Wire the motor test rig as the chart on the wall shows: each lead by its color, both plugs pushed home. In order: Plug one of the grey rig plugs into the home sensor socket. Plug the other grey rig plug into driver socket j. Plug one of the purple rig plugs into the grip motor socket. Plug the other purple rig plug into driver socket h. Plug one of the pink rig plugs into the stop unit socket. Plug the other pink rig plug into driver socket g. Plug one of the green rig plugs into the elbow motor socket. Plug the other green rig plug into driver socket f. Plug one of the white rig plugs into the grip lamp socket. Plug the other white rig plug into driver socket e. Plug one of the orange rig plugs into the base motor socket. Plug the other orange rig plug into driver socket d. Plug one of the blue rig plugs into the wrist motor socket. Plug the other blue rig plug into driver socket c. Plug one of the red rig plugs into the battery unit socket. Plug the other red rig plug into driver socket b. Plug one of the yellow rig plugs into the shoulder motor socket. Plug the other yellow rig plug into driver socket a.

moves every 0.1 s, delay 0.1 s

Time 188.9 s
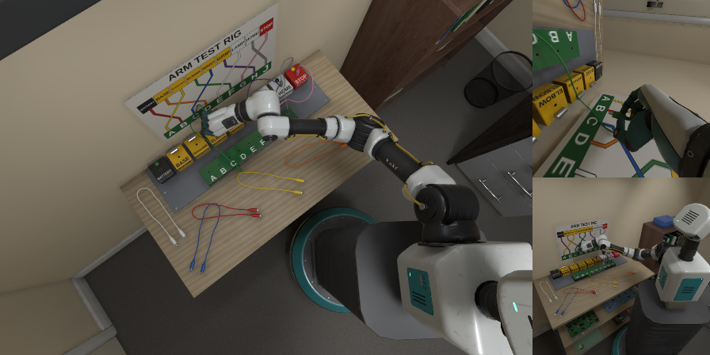C579 R451730342432554551438496422001t517535605i519557607m507545563r490543556l478542551e575718323

R496551504
R498533501501501501500
R500518499t501507497i501493496
R501507498t501503499i501496498
R501501499
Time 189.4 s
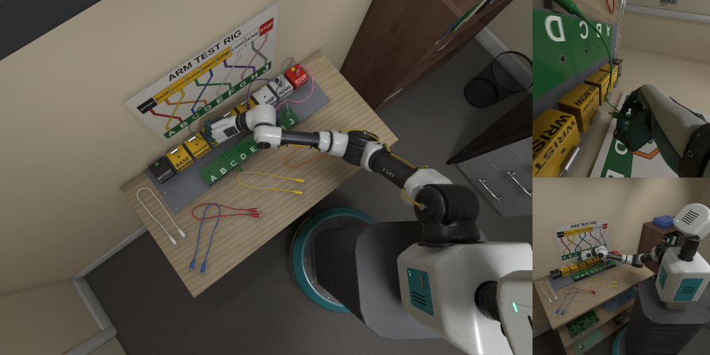C579 R450747344432551553437497422001t517535606i519557607m507545563r490543556l478542551e574724317

hold
Rt500504498
hold
hold
hold
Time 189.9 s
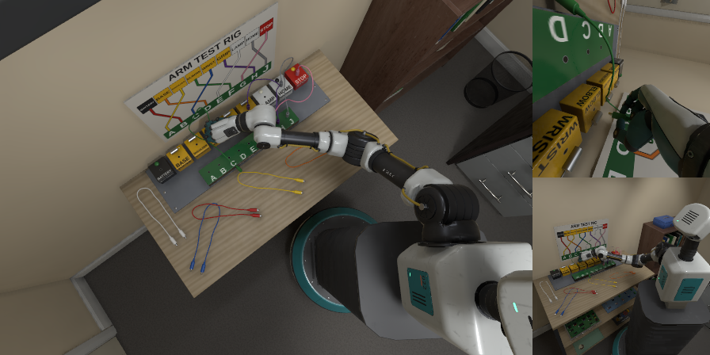C579 R450747344432552553437496422002t517534606i519557607m507545563r490543556l478542551e573724316

R501497498
hold
hold
hold
R502507499498500498500
R502515500497500497500
